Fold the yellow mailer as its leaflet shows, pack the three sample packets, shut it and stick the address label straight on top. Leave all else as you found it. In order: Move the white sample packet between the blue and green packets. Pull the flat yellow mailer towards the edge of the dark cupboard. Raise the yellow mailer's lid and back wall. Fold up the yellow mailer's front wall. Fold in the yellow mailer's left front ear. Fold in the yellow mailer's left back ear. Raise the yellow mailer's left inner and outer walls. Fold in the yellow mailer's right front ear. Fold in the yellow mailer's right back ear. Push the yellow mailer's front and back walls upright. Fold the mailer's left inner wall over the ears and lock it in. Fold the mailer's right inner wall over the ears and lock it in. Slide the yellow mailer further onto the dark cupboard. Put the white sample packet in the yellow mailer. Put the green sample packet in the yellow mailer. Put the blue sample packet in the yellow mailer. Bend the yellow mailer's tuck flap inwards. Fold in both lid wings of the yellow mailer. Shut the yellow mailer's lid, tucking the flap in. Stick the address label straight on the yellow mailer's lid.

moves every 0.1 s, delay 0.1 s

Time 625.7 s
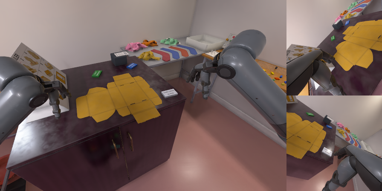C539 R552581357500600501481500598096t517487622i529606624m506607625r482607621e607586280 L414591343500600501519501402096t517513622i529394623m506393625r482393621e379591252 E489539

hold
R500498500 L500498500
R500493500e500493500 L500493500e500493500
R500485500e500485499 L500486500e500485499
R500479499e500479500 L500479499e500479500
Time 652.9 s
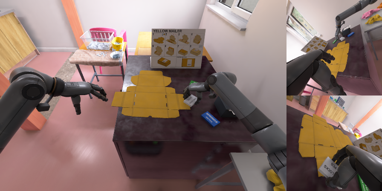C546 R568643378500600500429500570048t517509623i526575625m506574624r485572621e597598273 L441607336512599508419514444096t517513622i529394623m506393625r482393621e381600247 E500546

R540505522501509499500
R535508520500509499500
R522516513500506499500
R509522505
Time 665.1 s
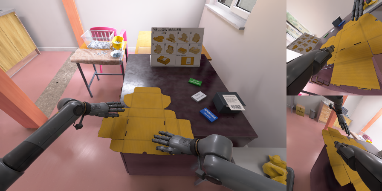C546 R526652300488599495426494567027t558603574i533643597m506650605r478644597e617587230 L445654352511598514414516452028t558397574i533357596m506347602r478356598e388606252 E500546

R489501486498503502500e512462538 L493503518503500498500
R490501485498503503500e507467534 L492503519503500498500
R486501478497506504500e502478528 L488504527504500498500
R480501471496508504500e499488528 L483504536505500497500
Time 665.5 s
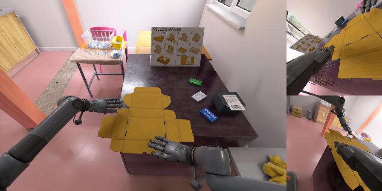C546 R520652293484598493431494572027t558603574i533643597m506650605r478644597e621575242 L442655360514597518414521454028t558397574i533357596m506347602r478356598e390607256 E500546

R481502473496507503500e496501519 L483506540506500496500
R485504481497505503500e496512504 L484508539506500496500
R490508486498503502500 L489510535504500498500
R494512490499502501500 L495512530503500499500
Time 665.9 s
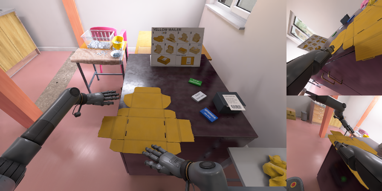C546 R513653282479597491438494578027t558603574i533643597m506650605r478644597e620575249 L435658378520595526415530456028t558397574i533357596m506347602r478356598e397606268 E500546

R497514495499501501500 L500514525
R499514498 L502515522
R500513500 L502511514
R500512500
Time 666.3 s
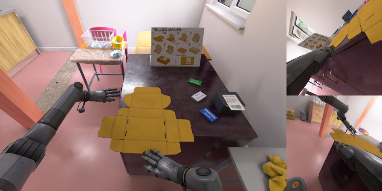C546 R511659280478597490439494579027t558603574i533643597m506650605r478644597e618581248 L435664389521594527416531457028t558397574i533357596m506347602r478356598e406603282 E500546

R500508499
R500504499 L499499499
hold
hold
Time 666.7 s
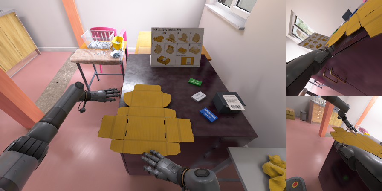C546 R511662281478597491439494579027t558603574i533643597m506650605r478645596e618583248 L435664389520594527416531456028t558397574i533357596m506347602r478356598e408603284 E500546

R500502500
R500504500
R500506500r500499502
R500506500
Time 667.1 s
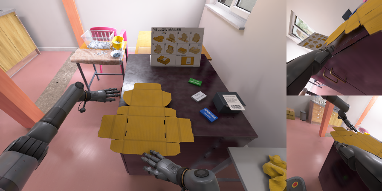C546 R511663281478597491439494579027t558603574i533643597m506650605r478645596e617584247 L435664389520594527416531456028t558397574i533357596m506347602r478356598e408603283 E500546

hold
hold
Rr500499501
hold
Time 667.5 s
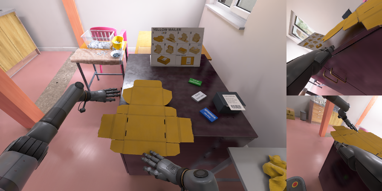C546 R511665281478597491439494579027t558603574i533643597m506650605r478645597e617585247 L435665389520594527416531456028t558397574i533357596m506347602r478356598e408603283 E500546

Rr500499501
Rr500500499
Rr500501498
R500500499
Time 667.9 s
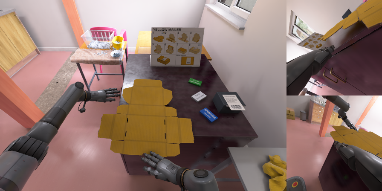C546 R511664281478597491439494579027t558603574i533643597m506650605r478642600e617585247 L435665389520594527416531456028t558397574i533357596m506347602r478356598e408603283 E500546

Rr500502497
Rr500502496
Rr500502495
hold
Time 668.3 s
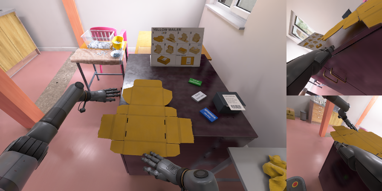C546 R511664281478597491439494579027t558603574i533643597m506650605r478642600e617585247 L435665389520594527416531456028t558397574i533357596m506347602r478356598e408603283 E500546

Rr500502495 L507501502
Rr500500497 L520502507
Rr500500498 L529502511499499501500
Rr500500499 L531503512
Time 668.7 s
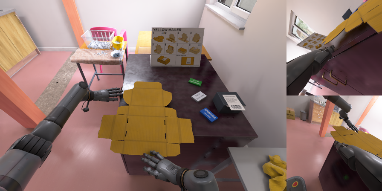C546 R511664281478597491439494579027t558603574i533643597m506650605r478644594e617585247 L441665391520594527416531456028t558397574i533357596m506347602r478356598e410603285 E500546

L531503512500500501500
Rr500500501 L531503511500500501500
L523501508
Rr500500503 L511500504
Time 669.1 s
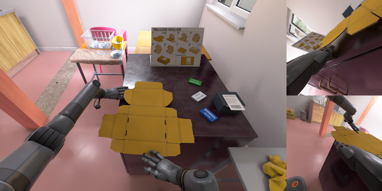C546 R511664281478597490439494579027t558603574i533643597m506650605r478645593e617585247 L454666396519595526415529455028t558397574i533357596m506347602r478356598e419602290 E500546

hold
Rr500499503 L500500500500500500500
Rr500498503
R501498500
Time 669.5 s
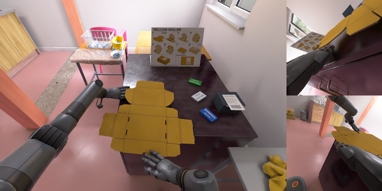C546 R511664281478597491439494579027t558603574i533643597m506650605r478646595e617585247 L456667397519595526416529455028t558397574i533357596m506347602r478356598e421601292 E500546

R502493500499500500500r500498503
R502489500498500499500
R501487500r500499501
R500484501
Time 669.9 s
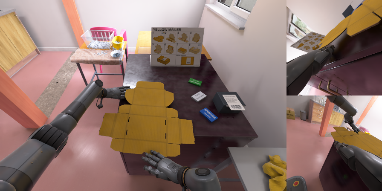C546 R512661281478597489439495579027t558603574i533643597m506650605r478644598e618582247 L456667396519595526415529455028t558397574i533357596m506347602r478356598e421601292 E500546

R500481504500500499500r500501499
R499484513502500498500r500501499e501490513
R498493527505500498500
R497500538507501497500 L499500500
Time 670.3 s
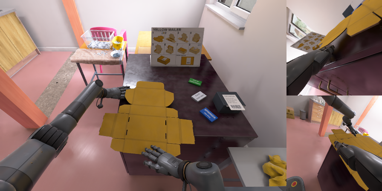C546 R512654285480598491439495579027t558603574i533643597m506650605r478644597e619578251 L456666397519595526415529455028t558397574i533357596m506347602r478356598e421601292 E500546

R496503544508502496500
R496503546509501496500
R496503546509501496500e487509523
R496504543508502496500
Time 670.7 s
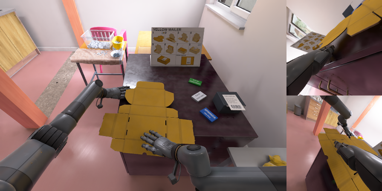C546 R510655305486599503440489579027t558603574i533643597m506650605r478644597e615582259 L456666396519595526415529455028t558397574i533357596m506347602r478356598e421601291 E500546

R497506536507501497500 Li500500499
R498510524505501498500 Li500501500
R499516512503501500500
R500520505502500500500
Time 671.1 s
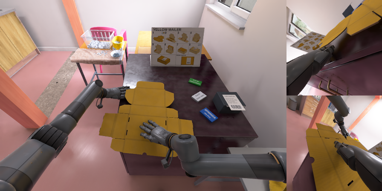C546 R509659319490599512441485579027t558603574i533643597m506650605r478644597e610586266 L456667396519595526415529455028t558397574i533358596m506347602r478356598e421601291 E500546

R501520502502500500500m500502497 Li500499500
R501516501m500502497
R500510500499500500500
hold
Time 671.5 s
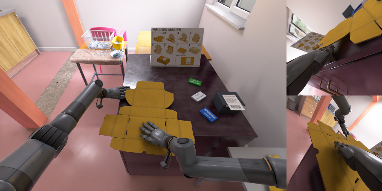C546 R509665320489598516441481578029t558603574i533643596m506654600r478645597e608592264 L455666397519595526416529455028t558397574i533357597m506347602r478356598e421601292 E500546

Rm500500499 Li500499499
R501505500m500499500
Rm500499500 Li500499499
Rm500499500 L506498499499503500500i500501500
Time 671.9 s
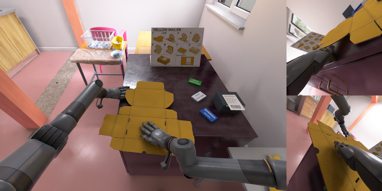C546 R509666320488598516441480578029t558603574i533643596m506655599r478645596e608593263 L456667397519595526416529455029t558397574i533357596m506347602r478356598e421601292 E500546

Rm500498500 L518495498499510498500i500500499
Rr500499501 L529493496498514497500
Rm500500498 L531492494496514496500i500499499
Ri500498502m500498500r500498502 L529492491494512496500
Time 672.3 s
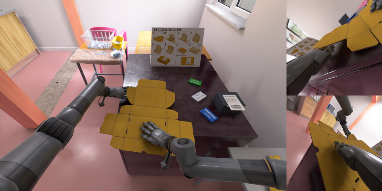C546 R509666321488598516442480579030t558603574i533644595m506655597r478646595e608593263 L465665394525595520411531468028t558397574i533357596m506347602r478356598e426597296 E500546

Rm500497502 L528492488493509496500
Rr500496504 L528494484491507496500t499500500
Ri500497503m500497504 L526496483489505496500
Rm500496505 L525496483488503496500
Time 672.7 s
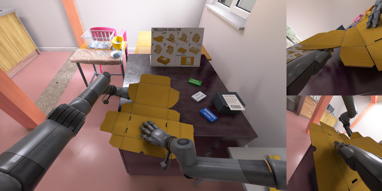C546 R509665321488598517442479579030t558603574i533643595m506655596r478646594e608593263 L477662388534594505409534476028t556396574i533357596m506347602r478356598e436589303 E500546

Rm500496506 L526496482487503496500
Ri500497503m500496506 L524496482487502496500t503500501
Ri500497504m500496506 L521495482487502497500e504502499
Rm500496506 L517494482486501499500e498506499
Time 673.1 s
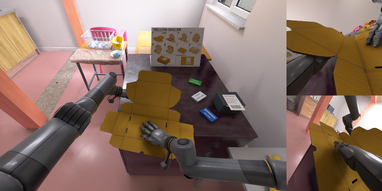C546 R509665321488598517442479578029t558603574i533643596m506655598r478645595e608593263 L488660379540591485410535473028t556397574i533357596m506347602r478356598e441588303 E500546

Rr500497504 L513494482484501500500e495507495
Rm500495506 L510493481483501501500t501500500e495508496
Rm500495506r501496505 L507493481483501501500
Rm500495506 L504492480483502501500t502500500
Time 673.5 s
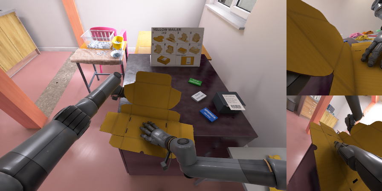C546 R509665321488598516441480578029t558603574i533642597m506654599r478644597e608593263 L494656369539584462410527467028t557397574i533357596m506347602r478356598e440590302 E500546

Ri500498502m500495506 L502492479482503501500
Rm500495507 L501491479482504500500t502501499
Rm500495507 L500491478483505500500t498499500
Ri500499501 L498492477484505500500t497499500
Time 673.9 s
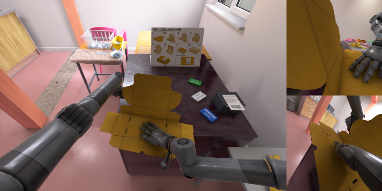C546 R509665321488598517441479578028t558603574i533642597m506654601r478643598e608592263 L494652359536570439408517465028t558397574i533357596m506347602r478356598e442589303 E500546

Rm500493507r500498503 L496492475485505500500t496498500
Rm500491509 L494493474487506500500t501500500
Rm500493508r500498502 L492494474491506500500t503501500
Rm500496505r501495505 L492496475496505500500
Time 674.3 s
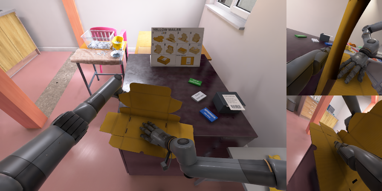C546 R509665321488598517441479578028t558603574i533642598m506653601r478643599e608592263 L492648348530556423405509471027t554395574i533357596m506347602r478356598e437594300 E500546

Ri500501500m500497504r501496504 L492499477500504500500t505502500e471518482
R501506499m500495505r500499501 L493502481505503501500t505502500e473514483
L495507486511502501500t505502500
Ri500499501m500496504r500499501 L497510489515501501500
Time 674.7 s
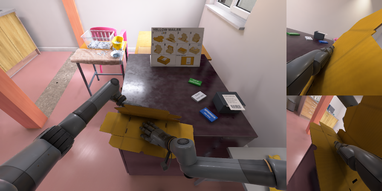C546 R509665321488598517441479578029t558603574i533643597m506654601r478644598e608593263 L489648338525559423403509476028t558397574i533357596m506347602r478356598e425603292 E500546

Ri500498502m500495505 L498512491517501501500t503501500i500501501
Ri500499501m500494506 L499511493514501501500t503501500
Ri500499500r500499501 L500506497507500501500t499500500i500502502
Ri500500499m500494507 Lt497499500i500502503
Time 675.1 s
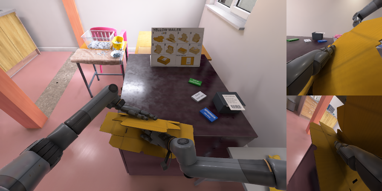C546 R509665321488598517441480578029t558603574i533643597m506654600r478644597e608593264 L488652335524575438403513478031t562398574i533356595m506346601r478356598e417608284 E500546

Rm500493507 Lt497499500
Lt498499500m500501501
L498499503497501500500i500501501
Rm500493508 L495494507491500499500m500501501
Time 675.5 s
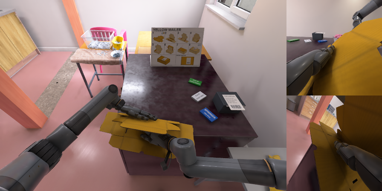C546 R509665321488598516441480578029t558603574i533643596m506654600r478644597e608593264 L488652336524575438403513478029t559397574i533357596m506347601r478356598e416608283 E500546

Rm500494507 L494491516488499498500
Ri500499501m500492508 L495494526490497498500i500502502
Ri500500501m500492509 L495498533496495498500
L493501535502493498500
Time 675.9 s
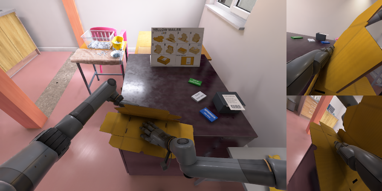C546 R509665321488598516441480578029t558603574i533643596m506654600r478644597e608593264 L486649343528564429404512473028t558397574i533358597m506347602r478356598e422604290 E500546

Rm500492509 L490505535508493499500i500499499
L486508534513493499500
Rm500491509 L482510533515492499500
L479510530515492500500
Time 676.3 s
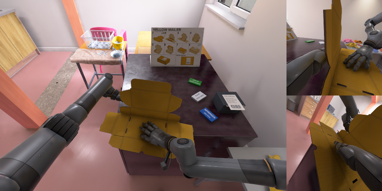C546 R509665321488598516441480578029t558603574i533643596m506654600r478644597e608593264 L481652359537572441408519465028t558397574i533357596m506347602r478356598e430595299 E500546

Rm500491510 L476510526515493500500
L471509522514493500500
L468508517513493500500
L467506509510494501500
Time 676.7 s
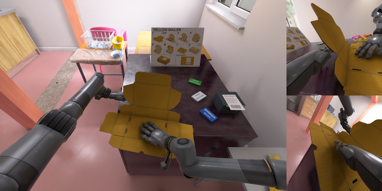C546 R509665321488598517441479578029t558603574i533643596m506654601r478644597e608593264 L470656370543582463413528460028t558397574i533357596m506347602r478356598e428592300 E500546

Rm500491509 L467503501507495501500
Rr500499500 L467499493504496501500e465513477
L467497486501497501500e465510476
Rm500491509 L467495482499498501500e468508475
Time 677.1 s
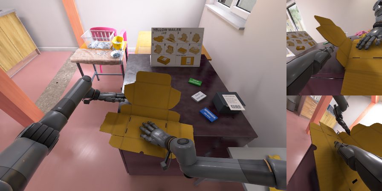C546 R509665321488598517441479578029t558603574i533643597m506653601r478643597e608593263 L455657370544586474415530457028t558397574i533357596m506347602r478356598e415598292 E500546

Rm500491510r500498502 L467495482499498501500
Rr500499502 L467495482499498501500
Rm500490510 L467495482499498501500
Rm500492509r500498502 L467495483499498501500
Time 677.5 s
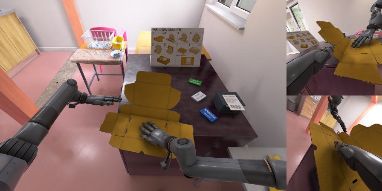C546 R509665321488598517441479578029t558603574i533643597m506654601r478643597e608593264 L440654362543587475416528454028t558397574i533357596m506347602r478356598e402601281 E500546

Rm500491509r500500501 L473496486499499501500
L487498493
Rm500490510r501500500
Rm500491509r501497502
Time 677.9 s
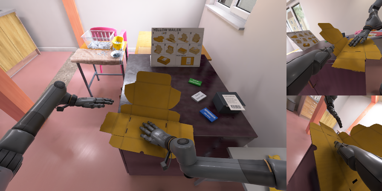C546 R509665321488598517441479578029t558603574i533643597m506653601r478644598e608593264 L431652357542587475416527452028t558397574i533357596m506347602r478356598e395601274 E500546

Rm500490509r501496504
Rr500501498
R502506498r500502497 L499500499
R502498498m500490509r500502496e501491509 L495500483501502500500
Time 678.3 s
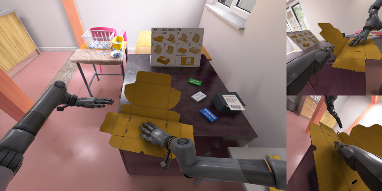C546 R509665321488598517441479578028t558603574i533643597m506652602r478642599e608593264 L431653356542587475416527452028t558397574i533357596m506347602r478356598e395601274 E500546

R502488498r500502496e504485511 L490499464502505499500
R501481499497499498500m500491509r500500499e505483510 L487498453503507499500
R500479501498498498500r500499500e504482510 L487497451503507498500
R500482505499493498500m500505496e502478514 L490500452502505498500
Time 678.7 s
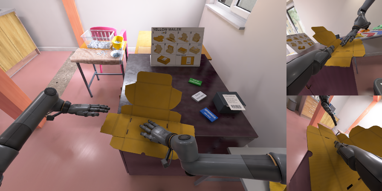C546 R509659320489598514440482578023t558603574i533643597m506643611r479641601e609588266 L427652341541588475413529460028t558397574i533357596m506347602r478356598e388602262 E500546

R501487510499489497500m500508492r500504495 L495503453501503498500
R500489514499486496500m500508492 L500506452501502498500e487495455
R500490514499485496500m500505495 L503508452501500498500
R500490513499485496500 L505508452501499498500
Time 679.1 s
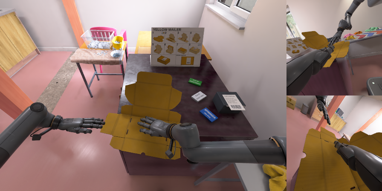C546 R509653325492599511426487566027t558603574i533643597m506651603r479641601e610578273 L425653319542588476412532464028t558397574i533357596m506347602r478356598e381601242 E500546

R500490513499485496500m500502499 L506508452501498498500
R500490514499485496500 L506509452502498498500
R500491514499485496500 L505508454501498498500
R500491513498485496500m500501499 L504505471
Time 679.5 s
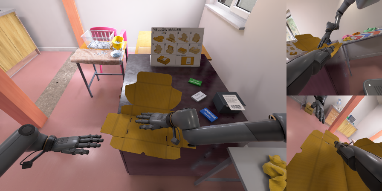C546 R510649331496600509412493547029t558603574i533643597m506653601r478641601e607564283 L428657298545587480414535463028t558397574i533357596m506347602r478356598e380598221 E500546

R500491513499487496500m500501498 L501502490500500499500
R500494510500492497500
hold
Rm500501498
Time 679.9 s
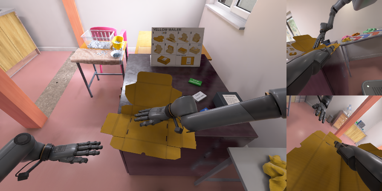C546 R510646335500600507406497533028t558603574i533643597m506652603r478641601e599549291 L428658293546587480415537462028t558397574i533357596m506347602r478356598e381596214 E500546

R501499499m500501498
Rm500502497
hold
Rt509494503i499496504m500502498r500499500
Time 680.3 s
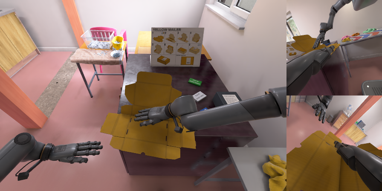C546 R510646335500600507406497533027t558603574i533643597m506650605r478641601e599548292 L428658293546587480415536462028t558397574i533357596m506347602r478356598e381596214 E500546

Rt522470518i498487513m500494505r502482512
Rt515441537i497478519m500479515r506435516
Rt483417545i497471520m500463518r508407483
Rt442417532m500466512r506427455
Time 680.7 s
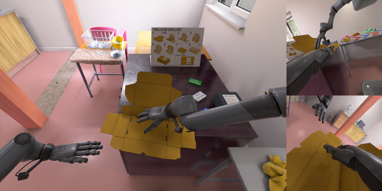C546 R510646335500600507406498533052t579562601i531626613m506636616r483594620e599548292 L428658293546587480415536462028t558397574i533357596m506347602r478356598e381596214 E500546

Rt449443513i498486507m500479505r502468452
Rt465468498
hold
Rt493494498r500500497
